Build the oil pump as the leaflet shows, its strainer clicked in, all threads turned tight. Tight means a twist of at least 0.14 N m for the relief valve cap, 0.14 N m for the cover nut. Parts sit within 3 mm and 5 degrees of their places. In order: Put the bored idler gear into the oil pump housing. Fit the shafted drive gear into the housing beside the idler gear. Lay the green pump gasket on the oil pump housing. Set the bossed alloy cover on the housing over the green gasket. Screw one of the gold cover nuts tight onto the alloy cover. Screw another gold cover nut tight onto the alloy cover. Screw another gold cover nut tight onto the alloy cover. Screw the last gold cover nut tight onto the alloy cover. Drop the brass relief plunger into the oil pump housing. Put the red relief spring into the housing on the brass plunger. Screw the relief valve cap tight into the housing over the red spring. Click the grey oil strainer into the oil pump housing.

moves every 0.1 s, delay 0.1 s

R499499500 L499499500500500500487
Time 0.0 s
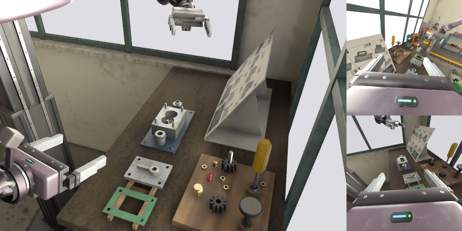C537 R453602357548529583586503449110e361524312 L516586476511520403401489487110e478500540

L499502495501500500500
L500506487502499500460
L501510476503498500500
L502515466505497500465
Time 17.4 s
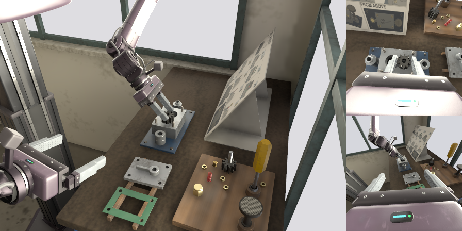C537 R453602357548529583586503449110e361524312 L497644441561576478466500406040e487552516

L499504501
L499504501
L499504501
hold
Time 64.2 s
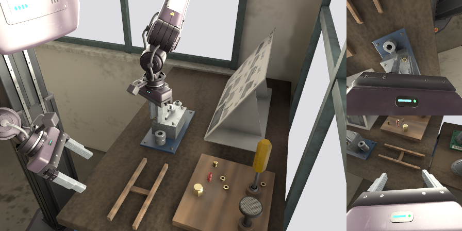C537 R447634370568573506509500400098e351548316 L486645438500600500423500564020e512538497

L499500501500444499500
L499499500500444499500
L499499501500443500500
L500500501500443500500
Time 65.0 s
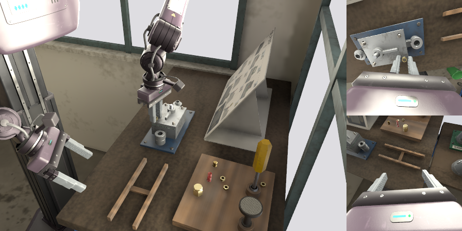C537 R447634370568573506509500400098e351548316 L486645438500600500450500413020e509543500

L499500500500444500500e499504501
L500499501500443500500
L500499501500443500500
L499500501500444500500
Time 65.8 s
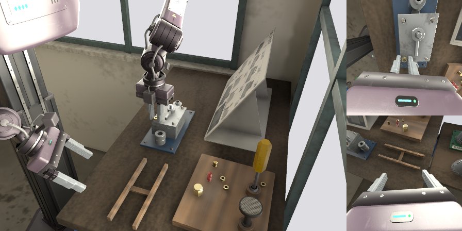C537 R447634370568573506509500400098e351548316 L486645438499600500594501466020e507548503

L499500501500444500500
L500499501500443500500
L499499501500449500480
L499500500500470500500
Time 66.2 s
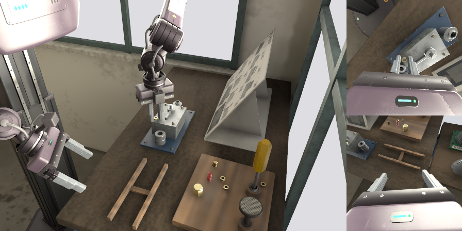C537 R447634370568573506509500400098e351548316 L486645438500600500586501550020e505550505

L499500500500490500500
hold
hold
hold
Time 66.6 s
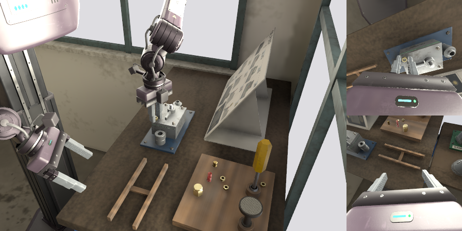C537 R447634370568573506509500400098e351548316 L486645438500600500570500572013e505551505

L499499500500506500500e503496496
L499499500500525500500
L499499501500544500500
L499499501500552500500
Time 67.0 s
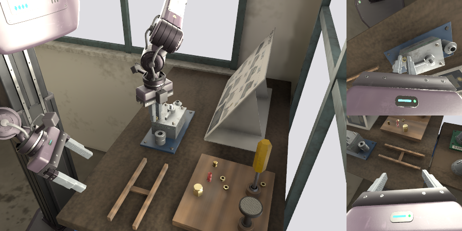C537 R447634370568573506509500400098e351548316 L486645438500600500581500558012e506550504

L499499501500554500500
L499499501500554500500
L499499501500553500500e504494494
L499499501500553500500
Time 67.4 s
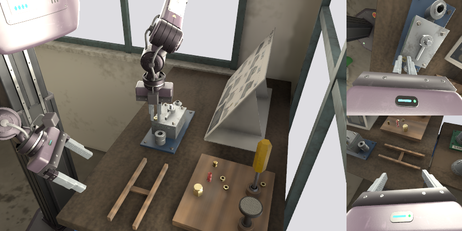C537 R447634370568573506509500400098e351548316 L486645438500600500598500481012e506549504

L499499501500553500500
L500499501500553500500
L500499501500554500500e504493496
L500499501500554500500
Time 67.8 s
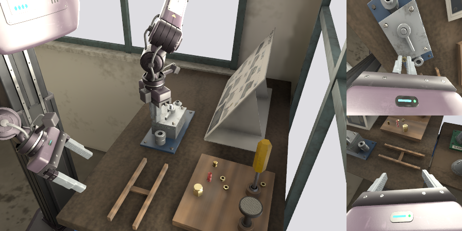C537 R447634370568573506509500400098e351548316 L486645438500600500553500415012e508546502

L500499501500553500500
L500499500500553500500
L500499500500553500500
L500499500500553500500e504493495
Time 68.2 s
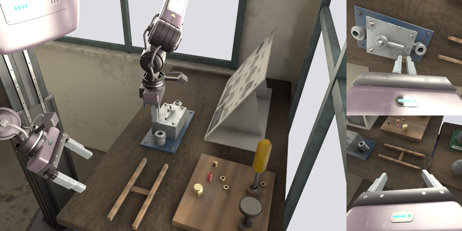C537 R447634370568573506509500400098e351548316 L486645438500600501474501403012e509544501

L500499500500554500500
L500499500500554500500
L500499500500553500500
L500499500500553500500e503494496
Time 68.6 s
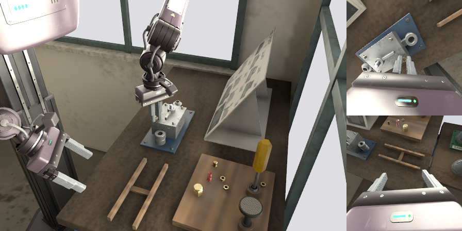C537 R447634370568573506509500400098e351548316 L486645438500600501411500454012e510542499

L500499500500553500500
L499499500500553500500
L499499500500553500500e503493494
L499499500500554501500
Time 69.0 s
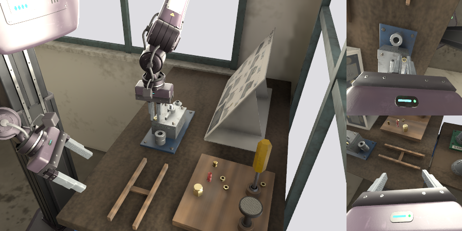C537 R447634370568573506509500400098e351548316 L486645438500600501406500533012e511540497

L499499500500554501500
L499499500499553500500e502491493
L499499500499548500500
L499499500500529500500
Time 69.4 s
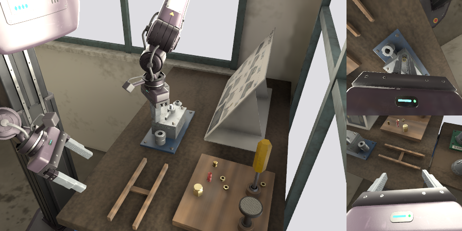C537 R447634370568573506509500400098e351548316 L486645438500600500469500595012e513535494

hold
hold
L499499500500500500510
L499499500500500500508
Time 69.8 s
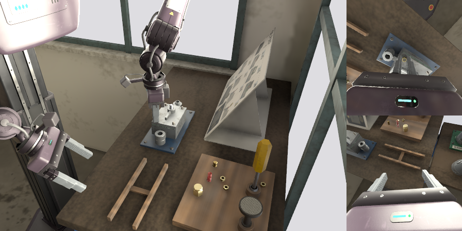C537 R447634370568573506509500400098e351548316 L486645438500600500485500599012e513535494

hold
hold
hold
hold
hold
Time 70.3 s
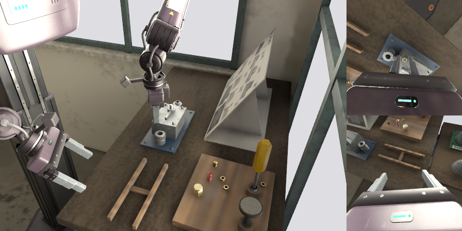C537 R447634370568573506509500400098e351548316 L486645437500600500485500599020e513535494

L500500502500485500500
L500500502500461500500
L499500501500447500500
L499500501500444500500
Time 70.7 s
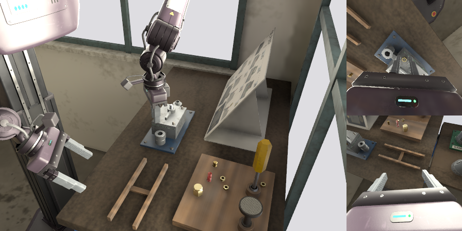C537 R447634370568573506509500400098e351548316 L486645438500600500458500591020e512536495

L500499500500443500500
L500499500500443499500e499505503
L499500501500444499500
L498500501500444500500
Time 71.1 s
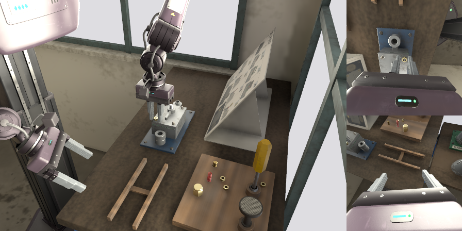C537 R447634370568573506509500400098e351548316 L486645438500600500401500515020e511540498

L499500501500443500500
L500499501500443500500e498504501
L499499501500444500500
L499499500500444499500
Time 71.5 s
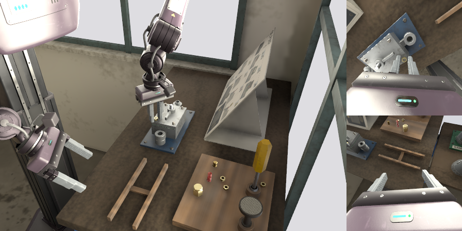C537 R447634370568573506509500400098e351548316 L486645438500600501418500443020e510542499

L499500501500443499500
L499500500500443500500
L499500501500444500500e499503502
L500500501500444500500
